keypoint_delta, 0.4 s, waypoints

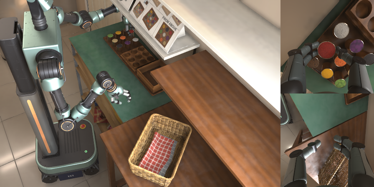R -58 1311 1074, 40 90 16, 88 -43 20, 33, tips 0 -26 145, 12 25 147, -12 25 146. L -34 1403 1832, 21 97 -7, -31 0 -95, 38, tips 0 28 145, 12 -28 146, -12 -28 147. Base. Camera 1484, 2 76 65, 100 -3 0

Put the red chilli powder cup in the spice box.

R500500500497502498504498500t500500500i500500500m500500500 L579484366507500517493500490t500487497i500510498m500511498 B500500500
